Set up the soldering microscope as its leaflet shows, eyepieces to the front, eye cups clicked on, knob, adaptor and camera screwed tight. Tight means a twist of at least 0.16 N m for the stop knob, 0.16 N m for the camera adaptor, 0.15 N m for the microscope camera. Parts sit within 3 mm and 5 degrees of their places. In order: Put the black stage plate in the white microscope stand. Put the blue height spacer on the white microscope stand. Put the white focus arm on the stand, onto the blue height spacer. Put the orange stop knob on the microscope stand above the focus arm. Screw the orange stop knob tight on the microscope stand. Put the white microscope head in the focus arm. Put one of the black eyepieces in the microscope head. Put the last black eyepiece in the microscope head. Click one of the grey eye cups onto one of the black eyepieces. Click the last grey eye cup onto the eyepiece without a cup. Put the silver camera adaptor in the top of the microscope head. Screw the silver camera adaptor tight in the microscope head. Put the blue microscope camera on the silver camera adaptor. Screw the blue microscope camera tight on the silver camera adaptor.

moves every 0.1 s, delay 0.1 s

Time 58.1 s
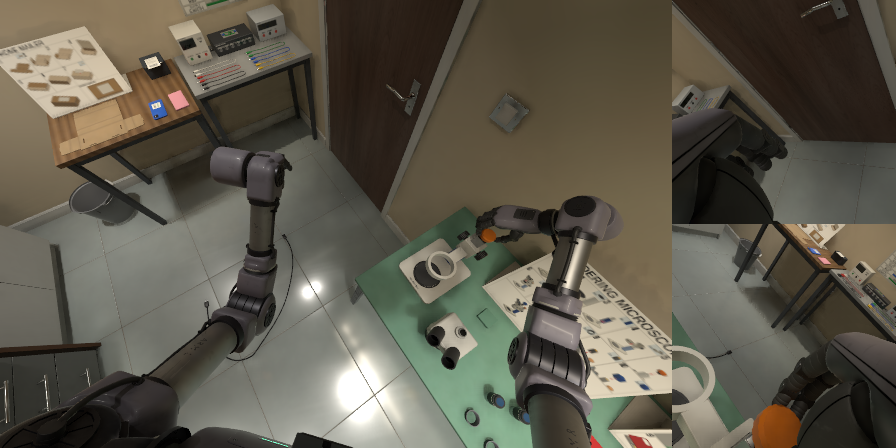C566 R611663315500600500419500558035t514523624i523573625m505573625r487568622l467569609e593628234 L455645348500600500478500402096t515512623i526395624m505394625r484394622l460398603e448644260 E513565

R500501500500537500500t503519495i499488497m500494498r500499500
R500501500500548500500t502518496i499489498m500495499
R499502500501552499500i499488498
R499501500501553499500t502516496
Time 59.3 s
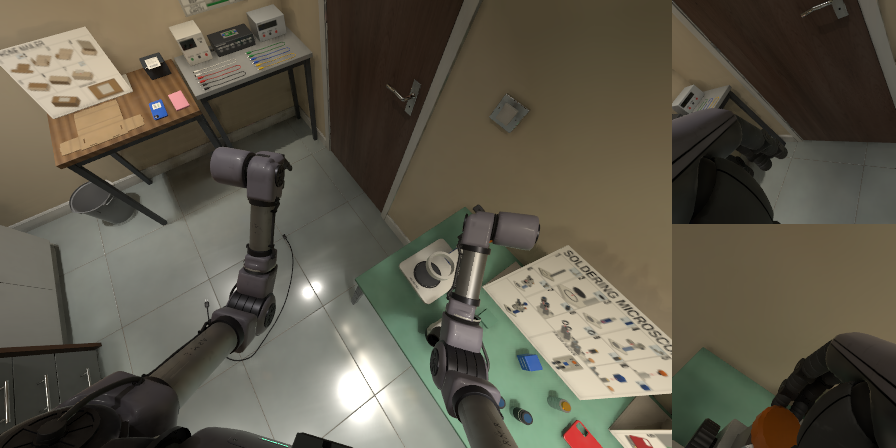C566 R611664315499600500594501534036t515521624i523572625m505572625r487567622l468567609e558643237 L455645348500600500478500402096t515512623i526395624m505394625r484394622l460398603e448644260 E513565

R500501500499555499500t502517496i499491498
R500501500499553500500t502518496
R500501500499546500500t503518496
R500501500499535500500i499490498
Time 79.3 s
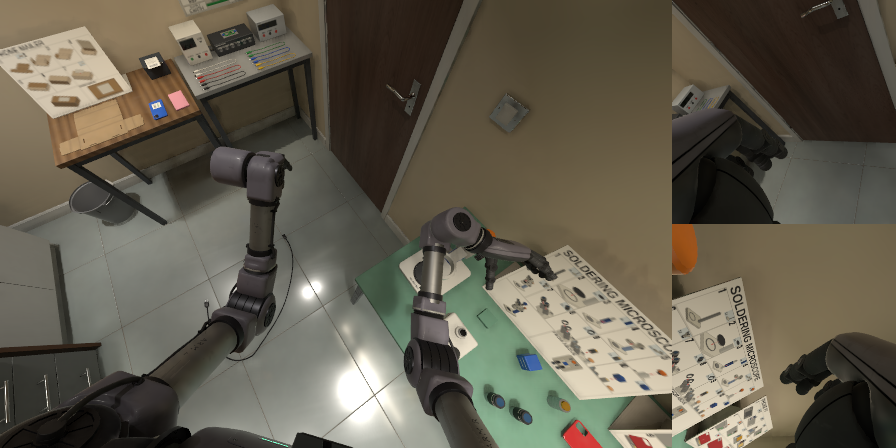C566 R607649276543546423590470532096t515488623i526604625m505606626r484606622l460602603e545648229 L455645348500600500478500402096t515512623i526395624m505394625r484394622l460398603e448644260 E513565

R487496461470493494500
R487495460470493495500
R487495459469494495500
R487495462471495494500
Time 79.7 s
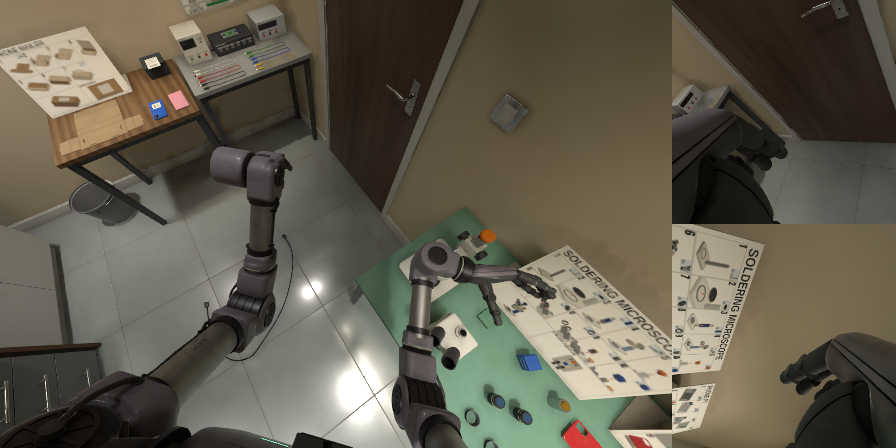C566 R602645258555505416583483553096t515488623i526604625m505606626r484606622l460602603e539654209 L455645348500600500478500402096t515512623i526395624m505394625r484394622l460398603e448644260 E513565

R492497476482497496500
R497499491
hold
hold
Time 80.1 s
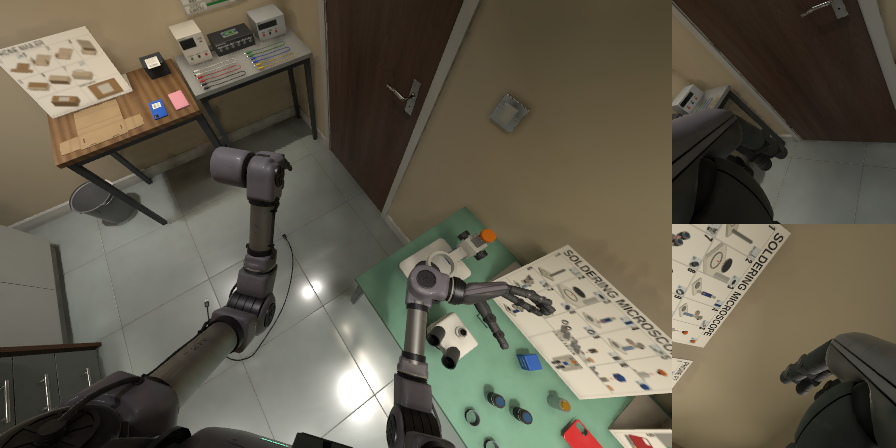C566 R600643252557490418581488558096t515488623i526604625m505606626r484606622l460602603e537655201 L455645348500600500478500402096t515512623i526395624m505394625r484394622l460398603e448644260 E513565

R495498483487498497500
R490496467474497495500
R487497460469497494500
R488497464469497493500
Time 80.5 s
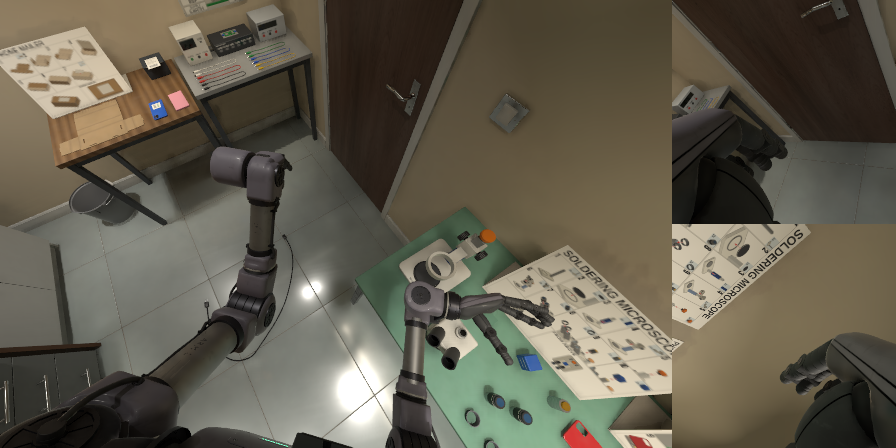C566 R596641241558463428578502562096t515488623i526604625m505606626r484606622l460602603e534655185 L455645348500600500478500402096t515512623i526395624m505394625r484394622l460398603e448644260 E513565

R490500468470498492500
R490504469469499492500
R491508470469499491500
R492511471470500490500
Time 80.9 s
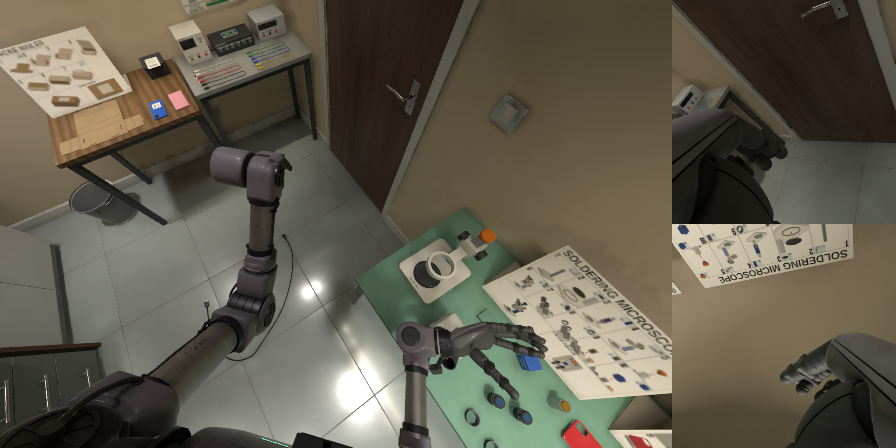C566 R592641229553428455578521559096t515488623i526604625m505606626r484606622l460602603e535650163 L455645348500600500478500402096t515512623i526395624m505394625r484394622l460398603e448644260 E513565

R495515473471500490500
R496518475471500490500
R497521476470499489500
R498522478471499488500
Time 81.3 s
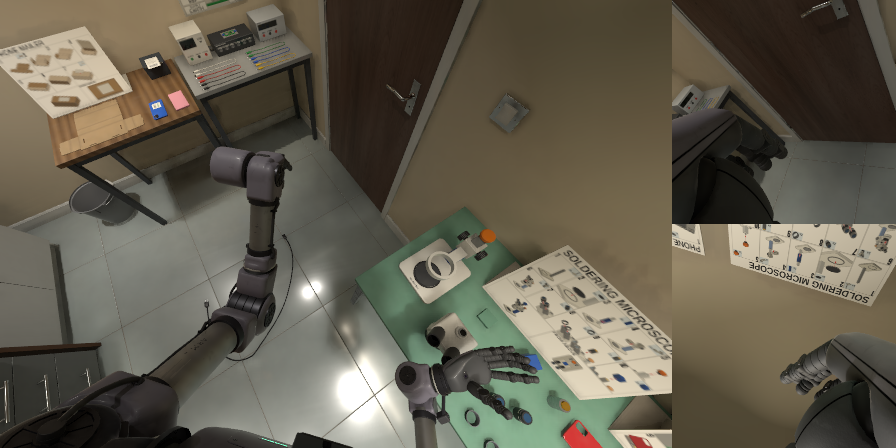C566 R589648219540409493582532548096t515488623i526604625m505606626r484606622l460602603e542642147 L455645348500600500478500402096t515512623i526395624m505394625r484394622l460398603e448644260 E513565

R500524481472499488500
R501526483471499487500
R502527485472498487500
R503529489472498487500
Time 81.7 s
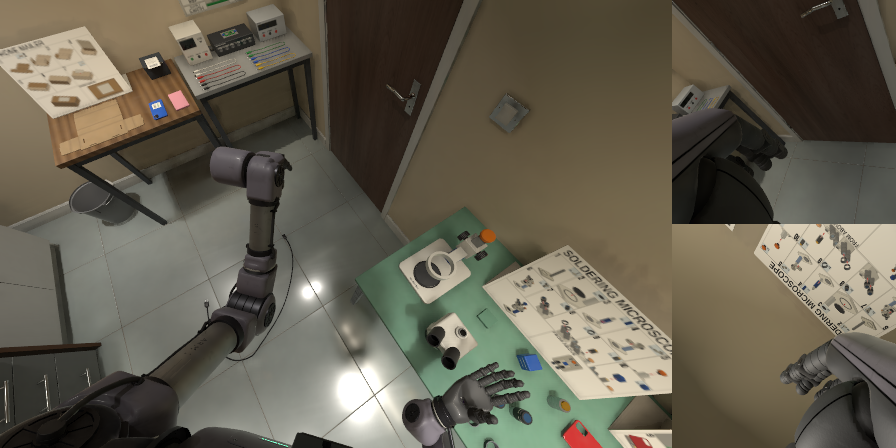C566 R589659213522409534587534535096t515488623i526604625m505606626r484606622l460602603e552637139 L455645348500600500478500402096t515512623i526395624m505394625r484394622l460398603e448644260 E513565

R503531494472499487500
R503533497472499487500
R503535500472499487500
R503536503473499486500
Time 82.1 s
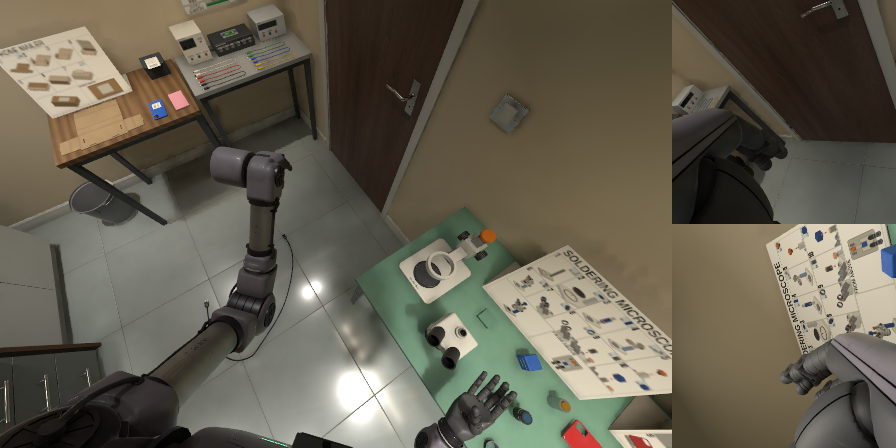C566 R590674213504428570593528524096t515488623i526604625m505606626r484606622l460602603e558635139 L455645348500600500478500402096t515512623i526395624m505394625r484394622l460398603e448644260 E513565

R503539505473498486500
R503541507472498485500
R502542508473498485500
R502544510472498485500
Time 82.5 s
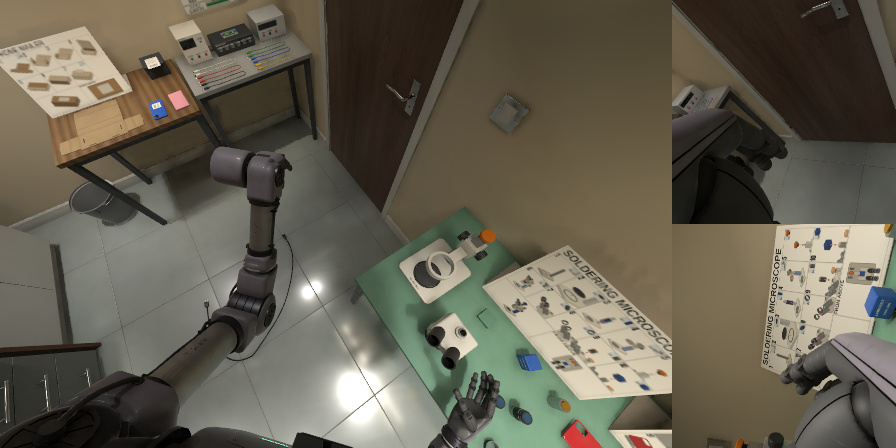C566 R590693216489463592597514518096t515488623i526604625m505606626r484606622l460602603e563637143 L455645348500600500478500402096t515512623i526395624m505394625r484394622l460398603e448644260 E513565

R501541512475498486500
R500537514478498487500
R498527519484498491500
R497515521491499495500
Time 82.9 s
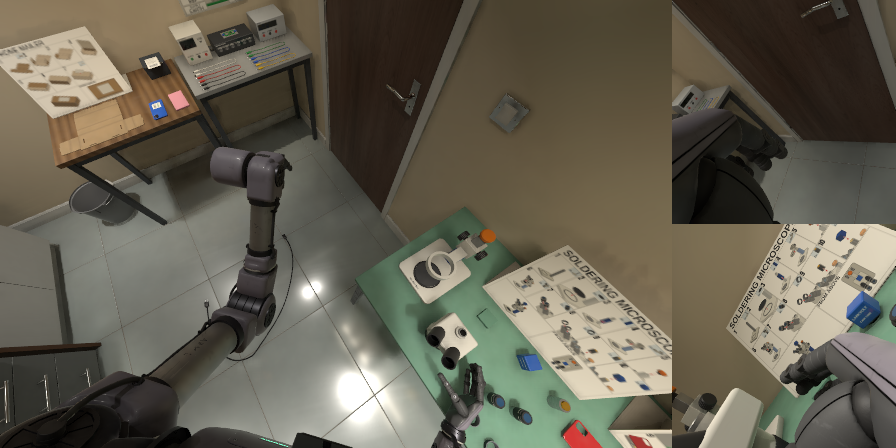C566 R590710223482496598598501518096t515488623i526604625m505606626r484606622l460602603e565641149 L455645348500600500478500402096t515512623i526395624m505394625r484394622l460398603e448644260 E513565

R498506514
hold
R500500499499500500500
hold
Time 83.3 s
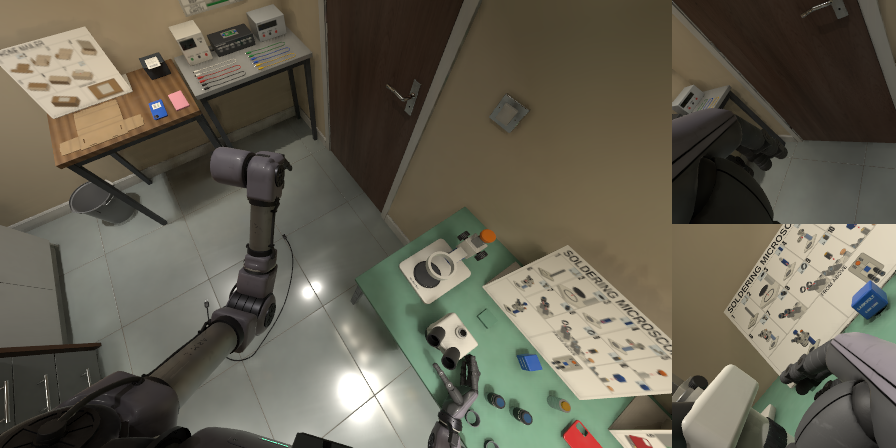C566 R589712227482500598598500518096t515488623i526604625m505606626r484606622l460602603e565642150 L455645348500600500478500402096t515512623i526395624m505394625r484394622l460398603e448644260 E513565

hold
R497499514
R495499527
R494500534
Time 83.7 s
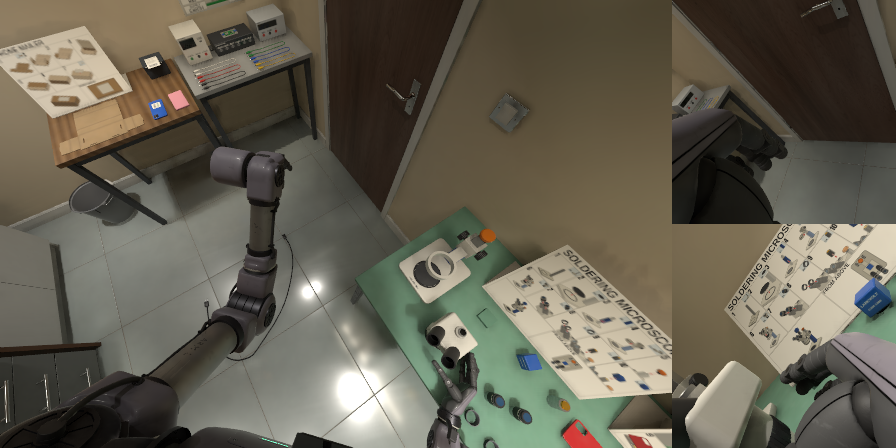C566 R588712232482500598598500518096t515488623i526604625m505606626r484606622l460602603e564643152 L455645348500600500478500402096t515512623i526395624m505394625r484394622l460398603e448644260 E513565

R494500533
R495500528
R496500522
R498500512
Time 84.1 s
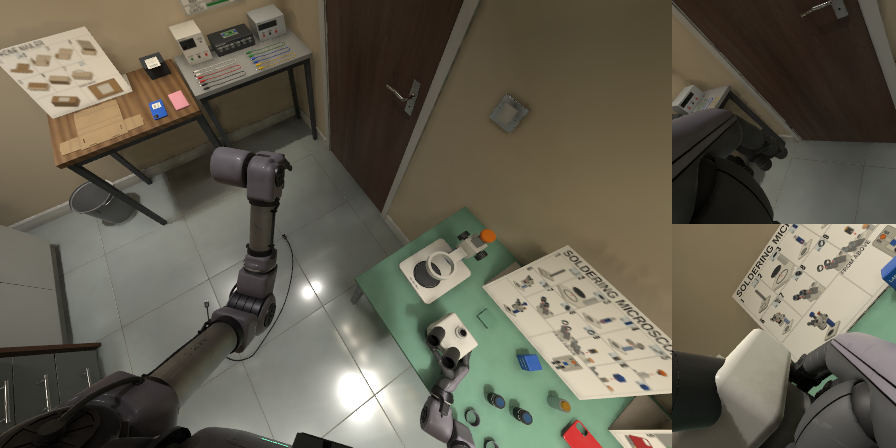C566 R586712245482500598598500518096t515488623i526604625m505606626r484606622l460602603e562646157 L455645348500600500478500402096t515512623i526395624m505394625r484394622l460398603e448644260 E513565

hold
hold
hold
Rt501508502i500502499m500493500r501494500l499505497
Rt502511502i500498500m500485501r501485503
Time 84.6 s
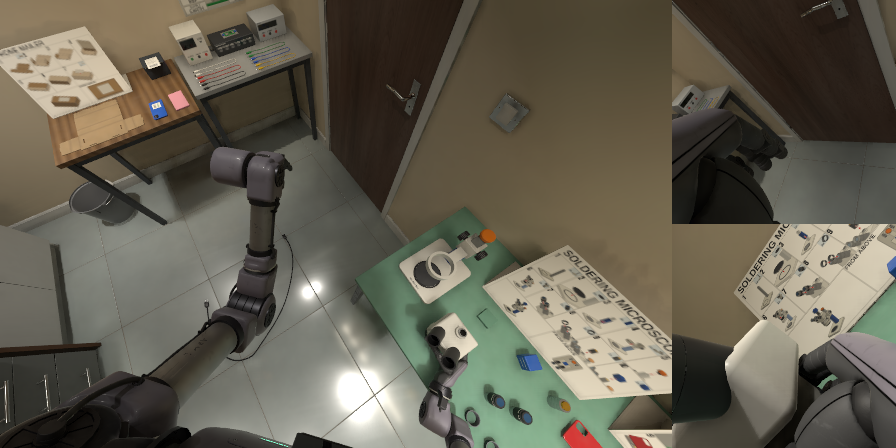C566 R586712245482500598598500518096t515488623i526605625m505606626r484606622l460602603e562646157 L455645348500600500478500402096t515512623i526395624m505394625r484394622l460398603e448644260 E513565

Rt502516504i498485504m500485501r501485502
Rt500499500m500486500r501485501l499504497
Rt500501501i499488503m500485500r501485501l499504497
Rt500503501i499493502m500485499r501485500l499504497
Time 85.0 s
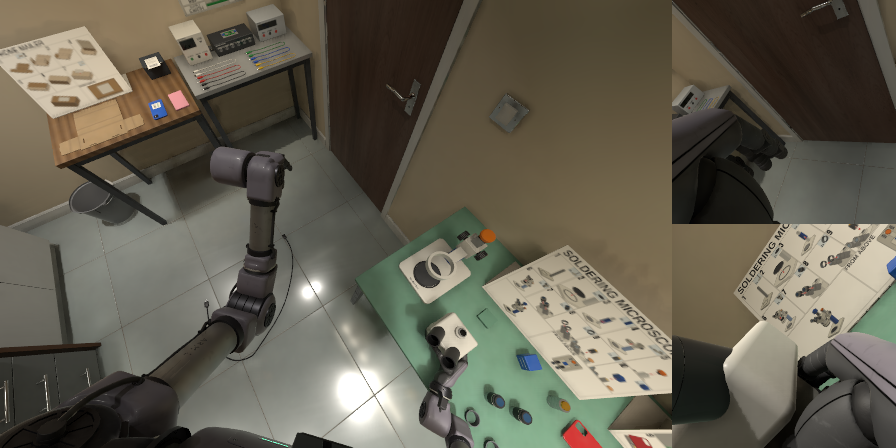C566 R586712245482500598598500518093t515487622i525597627m505592627r485592623l459607600e562646157 L455645348500600500478500402096t515512623i526395624m505394625r484394622l460398603e448644260 E513565

Rt500508502i500501500m500485498r501485500l499504497
Rt500507502i501504499m500485498r501485499l499504497
Rt499505502m500486498r501485499l499504497
hold
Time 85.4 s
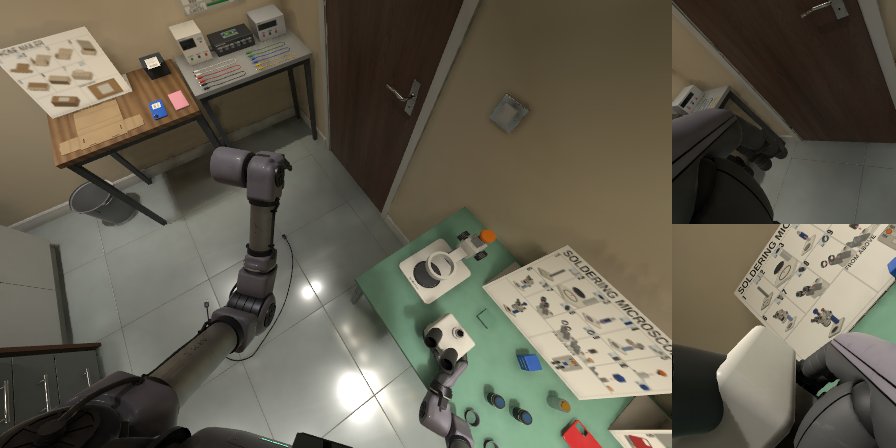C566 R586712246482500598598500518091t516484621i525595628m505585627r486584624l458612596e562646157 L455645348500600500478500402096t515512623i526395624m505394625r484394622l460398603e448644260 E513565

hold
R499486500
R499472503500500500500
R502461512501501499500l499504496
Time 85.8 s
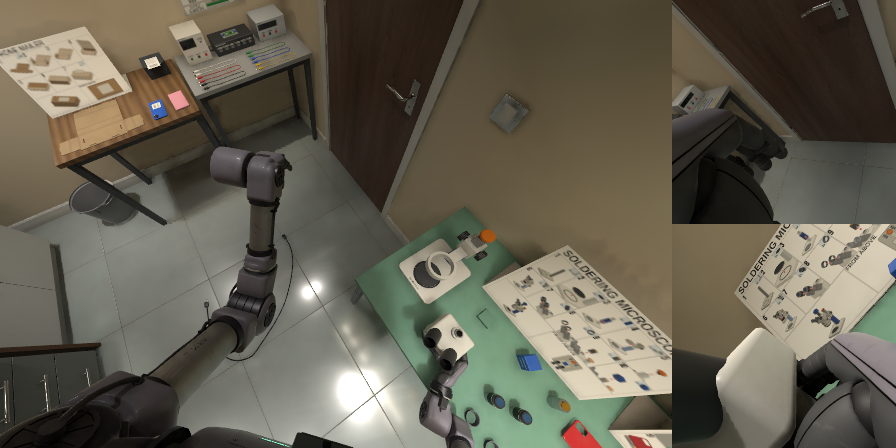C566 R585709245482500598598500518095t512479619i525595627m505582626r486582624l458613595e563644153 L455645348500600500478500402096t515512623i526395624m505394625r484394622l460398603e448644260 E513565

R504455522502502498500t504512505i500502500
R505454528502502497500t508511504i500499500m500498500r500494499
R504458530501502497500t502504501m500496500r500495499
R504463527502502497500t499500500
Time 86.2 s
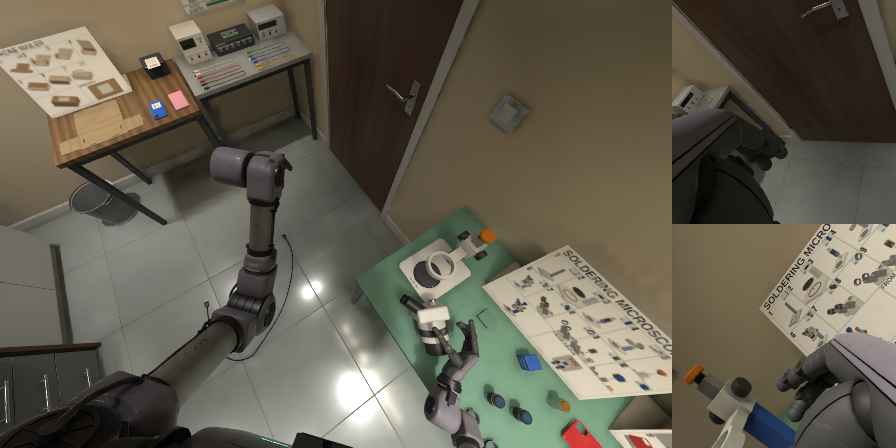C566 R587690255484499599599496516079t516490624i525595627m505574625r487572623l457615593e565640148 L455645348500600500478500402096t515512623i526395624m505394625r484394622l460398603e448644260 E513565

R504464526
R502476517501500499500
R500491506
hold
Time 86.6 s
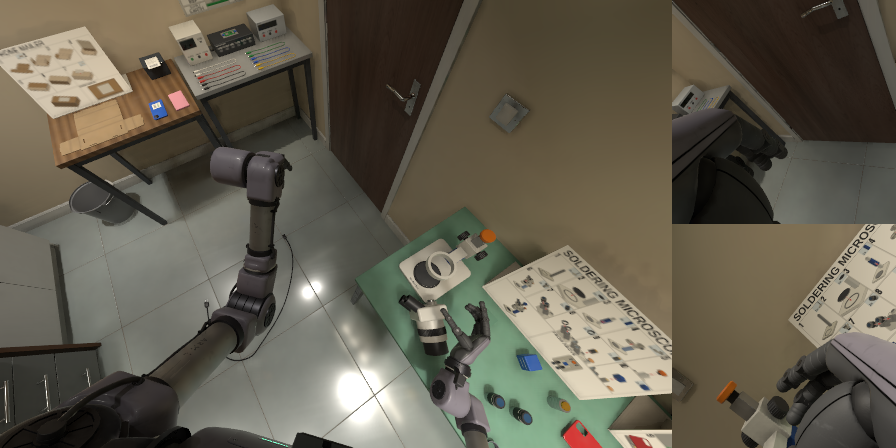C566 R588678264485498599599493515078t514489623i525595627m505570625r487569622l457615593e567640148 L455645348500600500478500402096t515512623i526395624m505394625r484394622l460398603e448644260 E513565

hold
hold
R500500500 B499500502
B493499510
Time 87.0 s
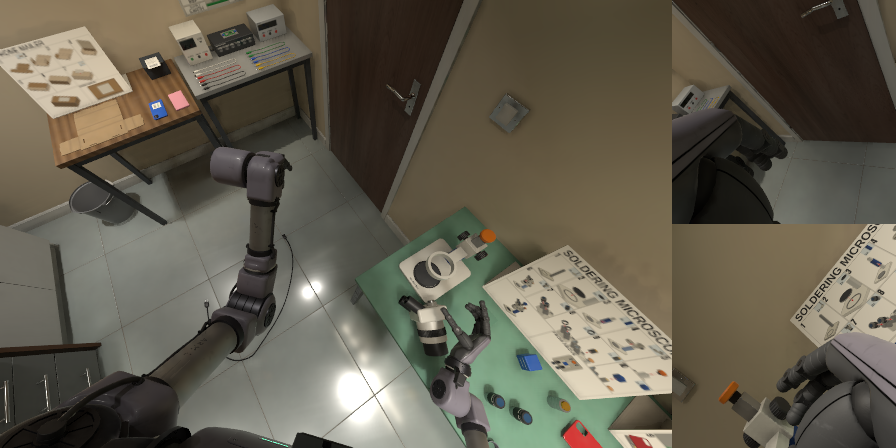C566 R588678264485498599599493514078t514490624i525595627m505570625r487569622l457615593e567640148 L455645348500600500478500402096t515512623i526395624m505394625r484394622l460398603e448644260 E513565

B482498523
B470496537
B460494550
B454493559
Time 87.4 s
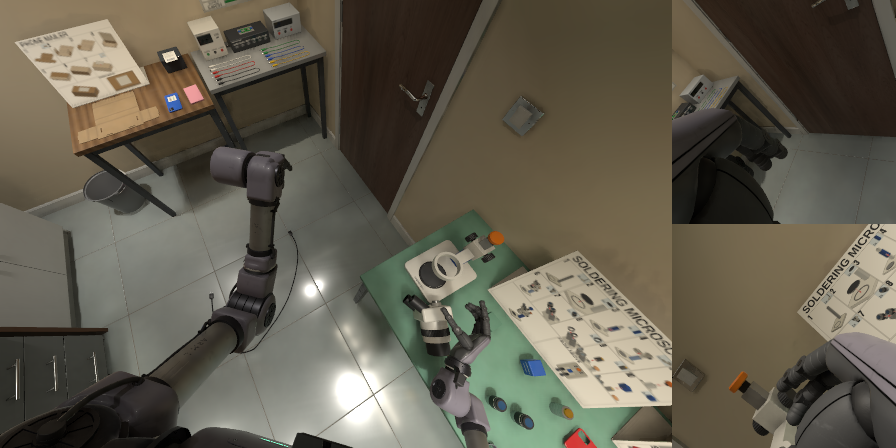C566 R586677263483498599598493517078t514490624i525595627m505570625r487569622l457616593e568639146 L451644344500600500480500402096t515512623i526395624m505394625r484394622l460398603e445643252 E513565

B448491567
B445490571
B443490574
B444491572
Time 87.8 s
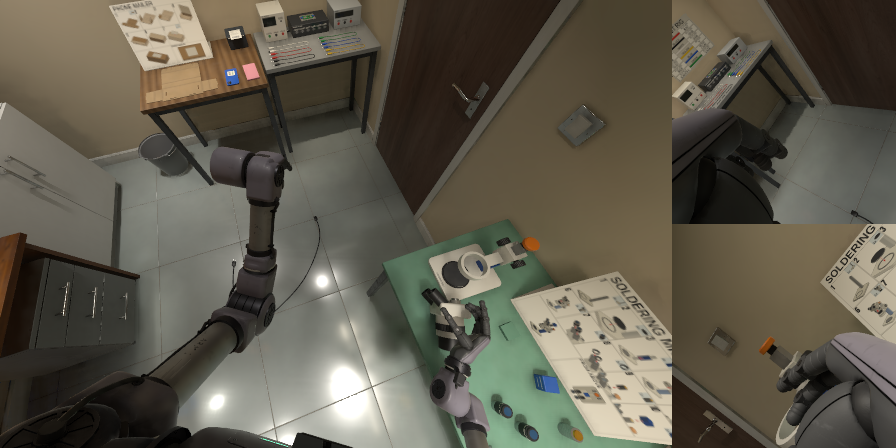C566 R587675264480498598598493519078t514490624i525595627m505570625r487569622l457616593e573637146 L450642340500600500483500401096t515512623i526395624m505394625r484394622l460398603e446641248 E513565

B447491568
B453492561
B462494550
B472496537
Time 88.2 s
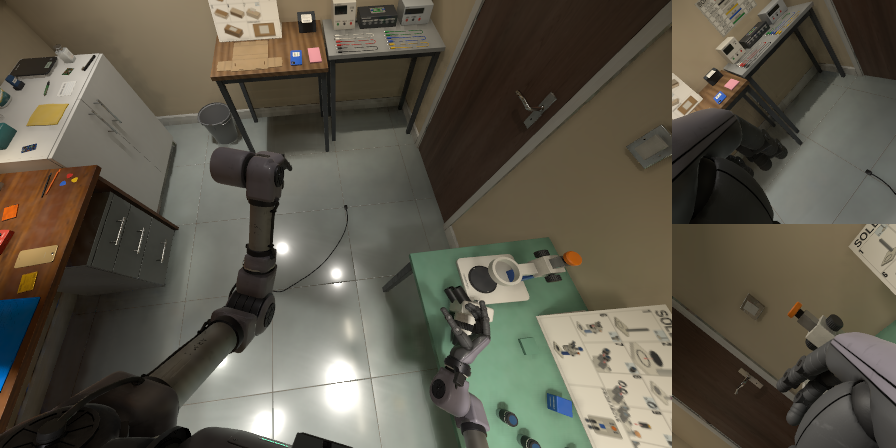C565 R588674263483498599598493516078t514490624i525595627m505570625r487569622l457616593e570636146 L453641343500600500480500402096t515512623i526395624m505394625r484394622l460398603e447640253 E513565

B482498524
B493499509
hold
hold
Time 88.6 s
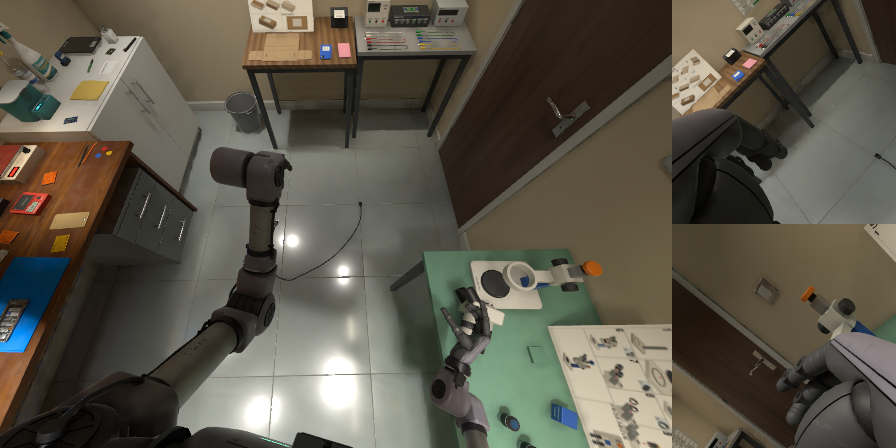C565 R593675268485498599599493514078t514490624i525595627m505570625r487569622l457616593e572637152 L460642351500600500478500402096t515512623i526395624m505394625r484394622l460398603e453641264 E513565

hold
hold
hold
hold
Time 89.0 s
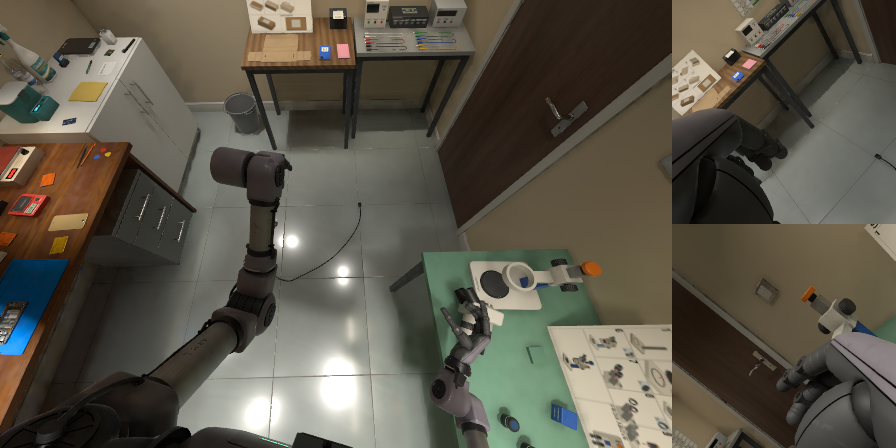C565 R593675268485498599599493515078t514490624i525595627m505570625r487569622l457616592e572637152 L460642351500600500478500402096t515512623i526395624m505394625r484394622l460398603e453641263 E513565

R505498499501502504500t501506501i500502498m500524501r498525500l504484512
R511495499502504509500t501503501i501506498m500525502r498526501l503485511
R518491499504507516500t501498500i501509498m500529500r498523500l502491507
R523488499506510522500t500494499i501509499m500518499r499515498l500498501
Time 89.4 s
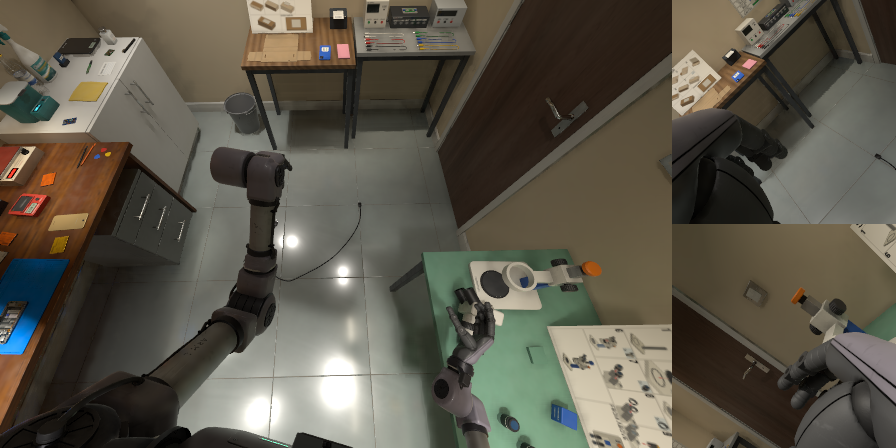C565 R597673267491493599599506509092t515492624i526601625m505596627r485594623l461601604e572637151 L460642351500600500478500402096t515512623i526395624m505394625r484394622l460398603e453641263 E513565

R525489500507510526500r499512499
R523490501507509527500r499509499
R518492503508508528500
R513494505508506529500
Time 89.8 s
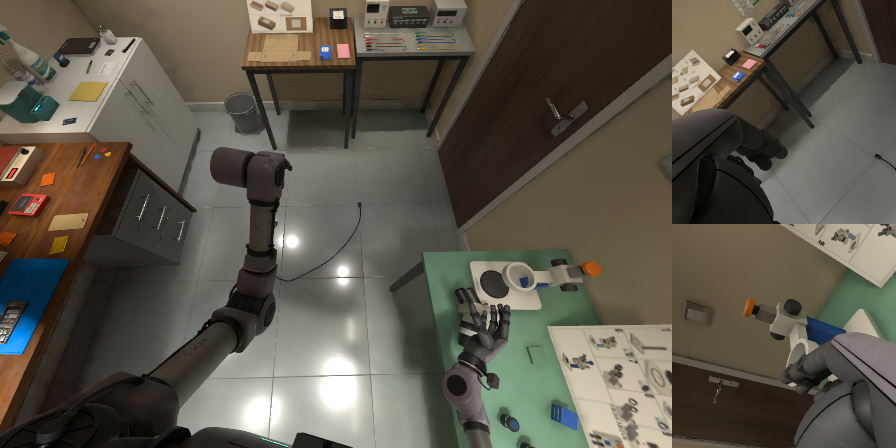C565 R608668268509483598589545499096t515488623i526604625m505606626r484606622l461600604e572636151 L460642351500600500478500402096t515512623i526395624m505394625r484394622l460398603e453641263 E513565

R509496507509503529500
R505498509509502529500
R500500510509500529500
R495501511509497530500
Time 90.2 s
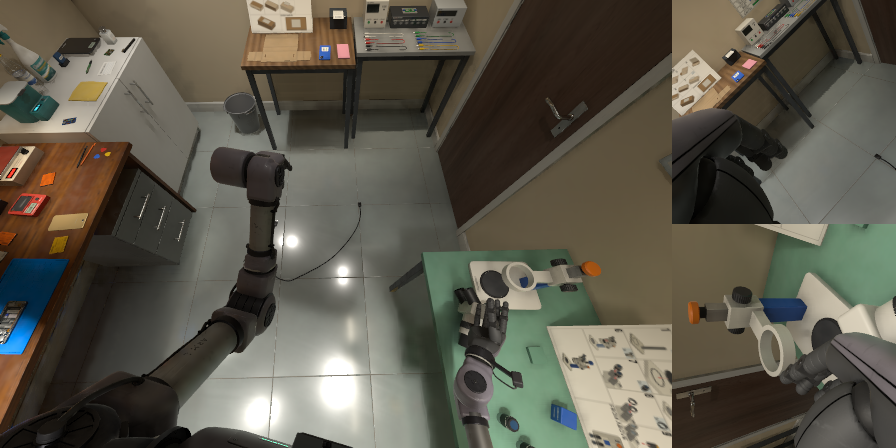C565 R610667272521477595562579505096t515488623i526604625m505606626r484606622l461600604e572637151 L460642351500600500478500402096t515512623i526395624m505394625r484394622l460398603e453641263 E513565

R492502510508495529500
R489503509508494529500
R485505506508492528500
R483506504508491528500e502497496
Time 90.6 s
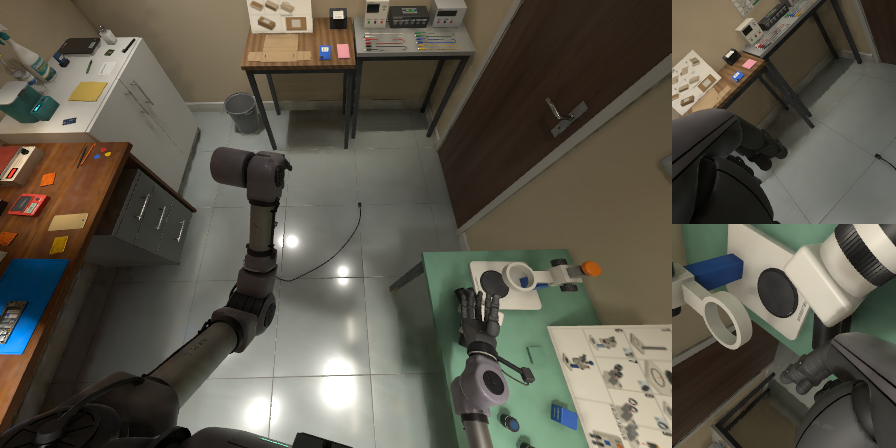C565 R606668275522475594521596520096t515488623i526604625m505606626r484606622l461600604e572637151 L459642351500600500478500402096t515512623i526395624m505394625r484394622l460398603e453641263 E513565

R482506501508490528500e499497495
R481505499509489527500
R482502496510490527500
R486498494511491527500
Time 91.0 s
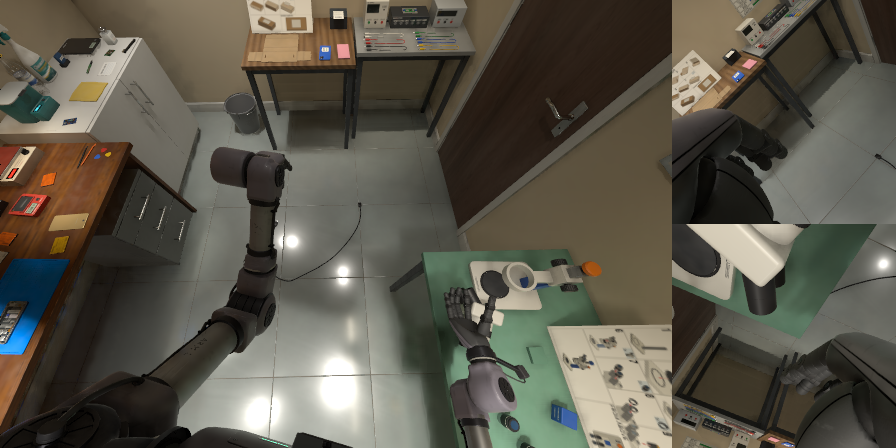C565 R598670275520471594477592533096t515488623i526604625m505606626r484606622l461600604e572636149 L460642351500600500478500402096t515512623i526395624m505394625r484394622l460398603e453641263 E513565

R490494493512492526500
R494491492514494526500
R499488493515496525500
R505485494517498525500
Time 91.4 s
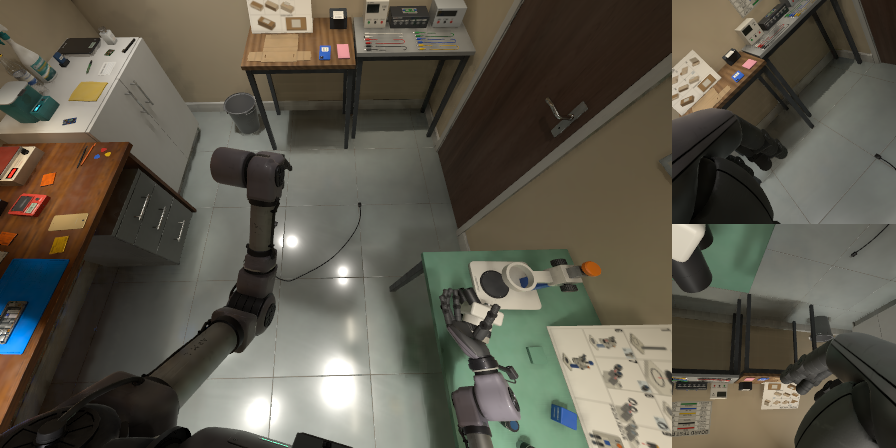C565 R595665272525461589441567546096t515488623i526604625m505606626r484606622l461600604e573634148 L460642351500600500478500402096t515512623i526395624m505394625r484394622l460398603e453641263 E513565

R512483495518501524500
R517481496519503523500
R521481498520505523500
R522483500519506521500
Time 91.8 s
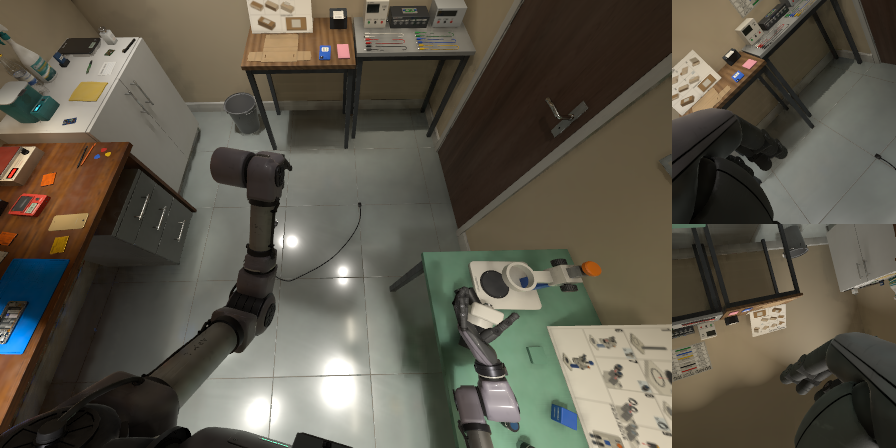C565 R603657269544450575425527561096t515488623i526604625m505606626r484607622l461600604e572636150 L460642351500600500478500402096t515512623i526395624m505394625r484394622l460398603e453641263 E513565

R514489501512505513500
hold
hold
hold
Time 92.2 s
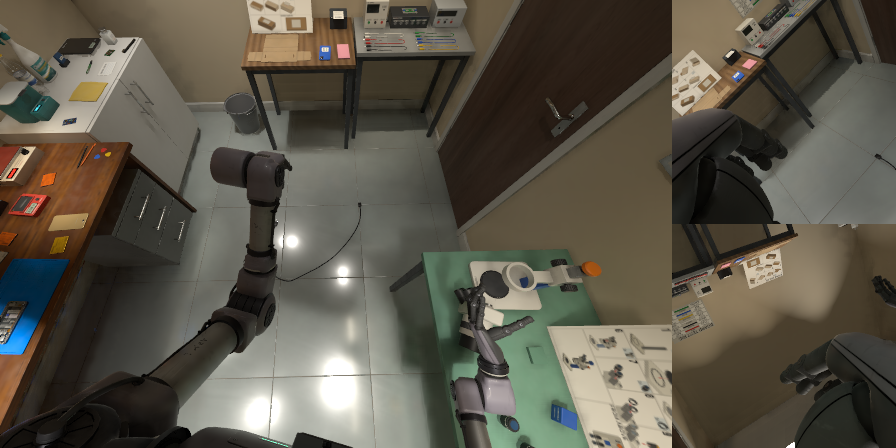C565 R607654269553449568426511566096t515488623i526604625m505606626r484607622l461600604e571638152 L460643351500600500478500402096t515512623i526395624m505394625r484394622l460398603e453641263 E513565

hold
hold
R512493501508503509500
R524486502517506518500
R529485503521508521500
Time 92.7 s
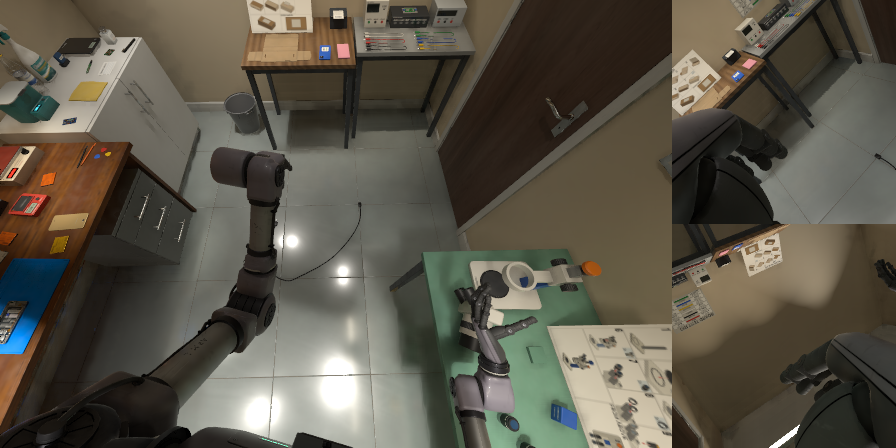C565 R612651269562448559429494570096t515488623i526604625m505606626r484607622l461600604e571640156 L460642351500600500478500402096t515512623i526395624m505394625r484394622l460398603e453641263 E513565

R528488503521509521500
R527490502521509522500
R525492502521508522500
R523494502521508522500
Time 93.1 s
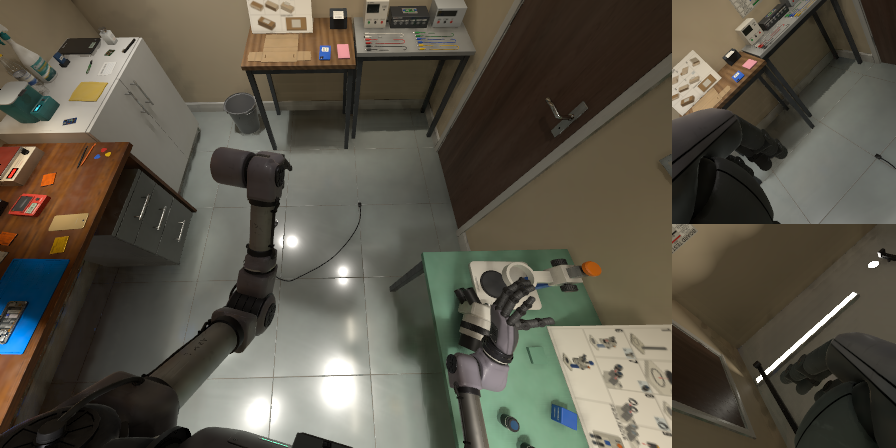C565 R625647270583458536446451569096t515488623i526604625m505606626r484607622l461600604e569645165 L460642351500600500478500402096t515512623i526395624m505394625r484394622l460398603e453641263 E513565

R522496502521508522500
R520499501521508522500
R517502500521507522500
R514504500521507522500
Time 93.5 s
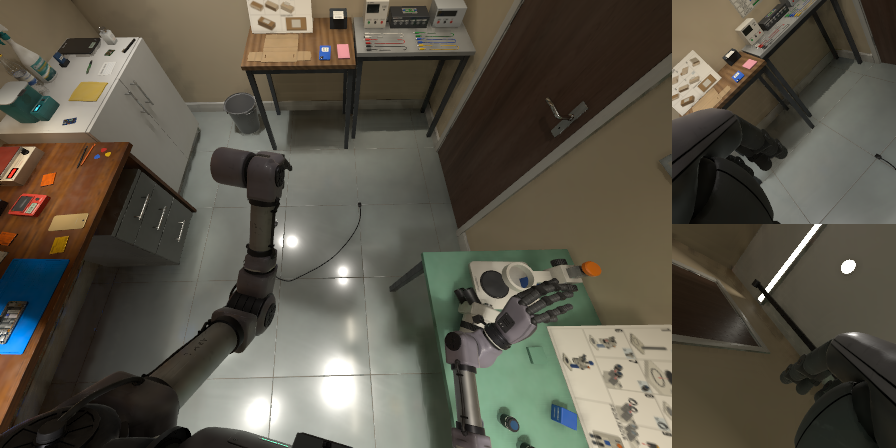C565 R634647269597480516474419553096t515488623i526604625m505606626r484607622l461600604e567649174 L460642351500600500478500402096t515512623i526395624m505394625r484394622l460398603e453641263 E513565

R512506499522507522500
R509510498521507522500
R506513497520508522500
R502516496520508522500
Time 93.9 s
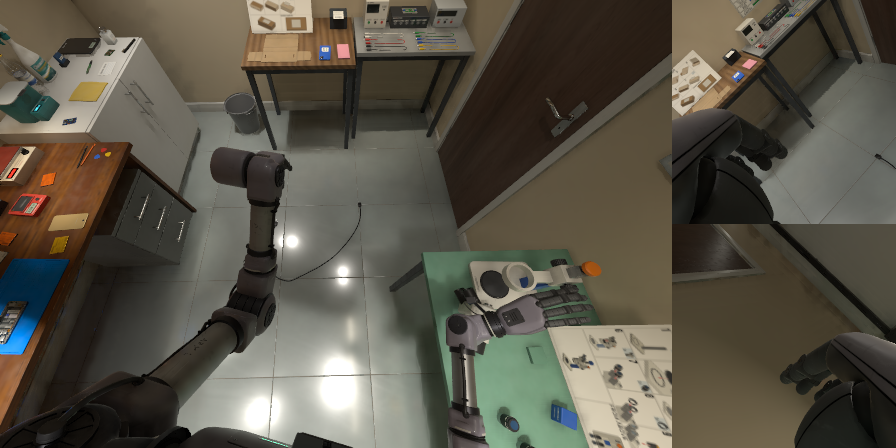C565 R639653268599510503509403525096t515488623i526604625m505606626r484607622l461600604e565651182 L460642351500600500478500402096t515512623i526395624m505394625r484394622l460398603e453641263 E513565

R499518495519508522500
R495521494518509523500
R491524493517509524500
R486527493516509525500
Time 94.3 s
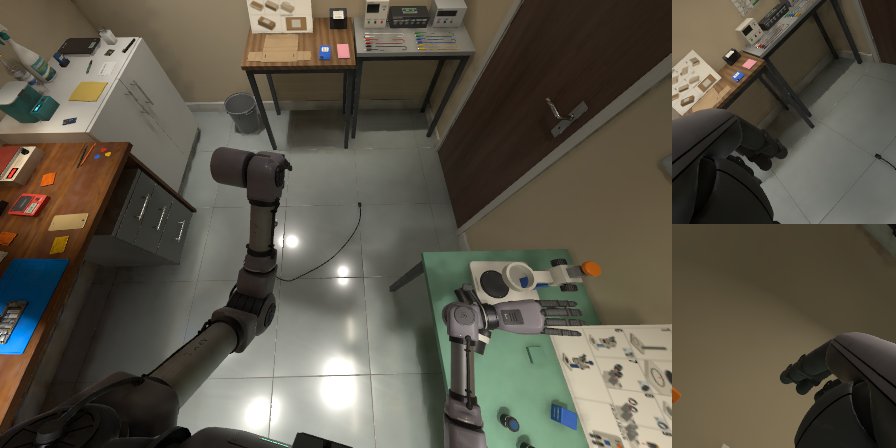C565 R636663265590543499543410495096t515488623i526604625m505606626r484607622l461600604e564651186 L460642351500600500478500402096t515512623i526395624m505394625r484394622l460398603e453641263 E513565

R482529492514509525500
R477530492513509526500
R473531492511509527500
R470534492509509527500
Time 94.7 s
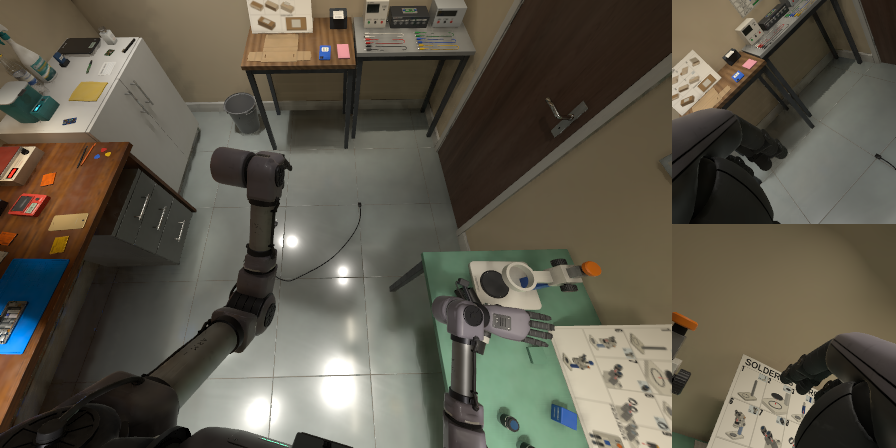C565 R626678261567574500571436471096t515488623i526604625m505606626r484607622l461600604e564651186 L460642351500600500478500402096t515512623i526395624m505394625r484394622l460398603e453641263 E513565

R470535492506508526500
R476534493504506521500
R485532494502504515500
R495530495501503509500
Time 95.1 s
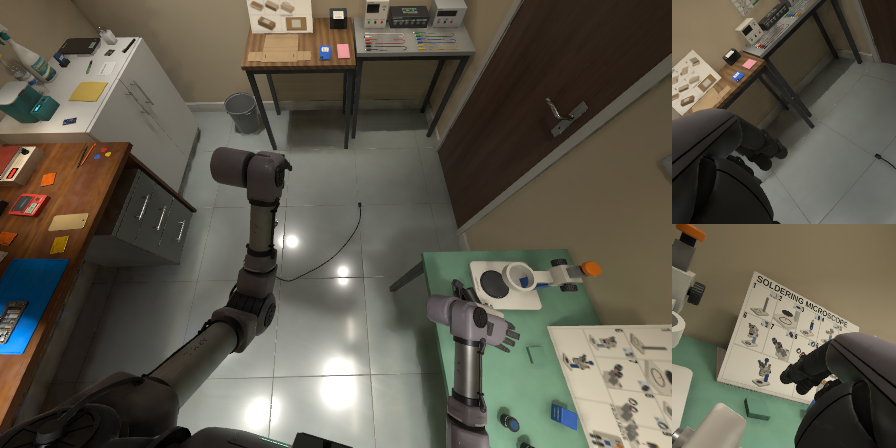C565 R614693258541591500584462460096t515488623i526604625m505606626r484607622l461600604e566651186 L460642351500600500478500402096t515512623i526395624m505394625r484394622l460398603e453641263 E513565

R502525498500501505500
R504513500500500502500
R502504500
hold
